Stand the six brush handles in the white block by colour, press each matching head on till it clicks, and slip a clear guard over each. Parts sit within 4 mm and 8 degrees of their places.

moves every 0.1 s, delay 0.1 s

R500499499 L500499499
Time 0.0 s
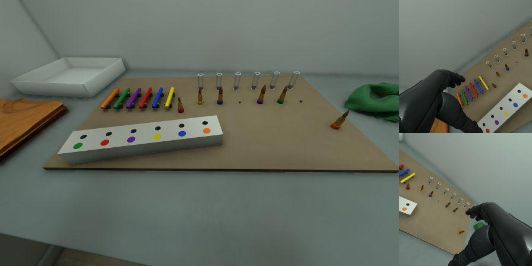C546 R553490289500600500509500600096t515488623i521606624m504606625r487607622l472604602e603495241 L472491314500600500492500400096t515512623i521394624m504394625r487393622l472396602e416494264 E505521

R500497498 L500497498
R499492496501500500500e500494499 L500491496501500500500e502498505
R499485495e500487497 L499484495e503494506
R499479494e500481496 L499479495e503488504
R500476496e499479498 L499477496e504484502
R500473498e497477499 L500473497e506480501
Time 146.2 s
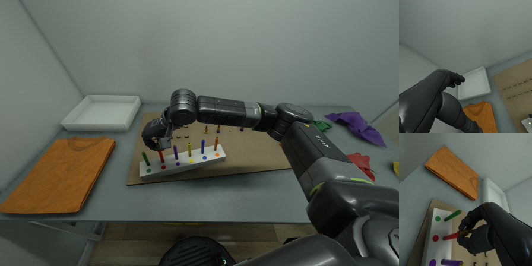C547 R468608335501600508402499519009t516535624i524558625m506560624r490543556l478542551e568573330 L429504343500600500529500404096t515512623i521394624m504394625r487393622l472396602e410516277 E483544

R500484500t499493500m500507501r500499504
R500469500t499495500m500504501l501498505
R501456499500501500500r500499506l501499503
R503447500500503500500
R506443502500506500500r500499505l500500502
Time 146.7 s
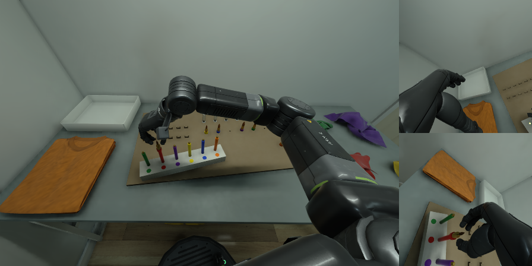C547 R468598335501600509402499520024t515528624i524566625m506567625r490541561l478540555e567568331 L429504343500600500529500404096t515512623i521394624m504394625r487393622l472396602e410516277 E483544

R511442506500509500500e501466502
R518444509500510500500l500500502e507464499
R528450514500511500500l500500502e515472497
R536459518501512500500e522480495
R543473521500512500500l501500501e530490493
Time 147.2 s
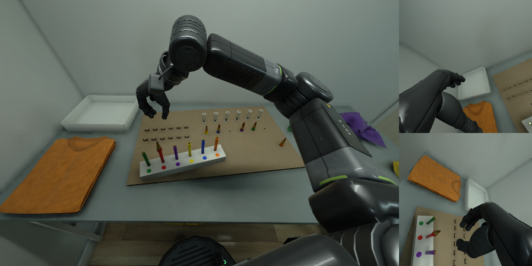C547 R475570339501600509406498534024t515527624i524566625m506567625r490540566l478540558e569552332 L429504343500600500529500404096t515512623i521394624m504394625r487393622l472396602e410516277 E483544

R548482524500511500500l501500501e537495490
R551494526500511500500e539502488 L501499499
R553503526501511500500e542506485
R551511525501511500500
R550514525501512500500
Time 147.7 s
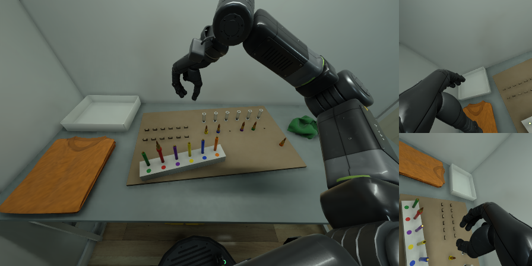C547 R498563351503600508414498552024t515527624i524566625m506567625r490540566l479539559e587551326 L429504343500600500529500404096t515512623i521394624m504394625r487393622l472396602e410516277 E483544

R549518524500512499500
R548520524500511500500
R547523524501511500500
R547524524501511500500
R546525523501512499500
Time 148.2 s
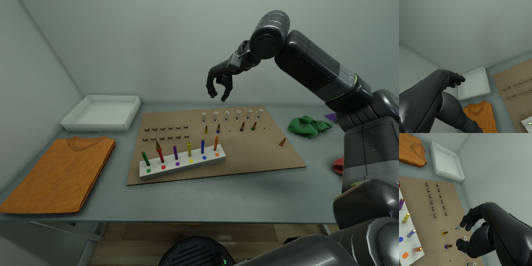C547 R523573364504600508427497568024t515527624i524566625m506567625r490540566l479539559e605557316 L429504343500600500529500404096t515512623i521394624m504394625r487393622l472396602e410516277 E483544

R545526522500512500500
R545527522500511500500e522505478
R546527522501511500500
R544527522501511500500
R544530522501512500500
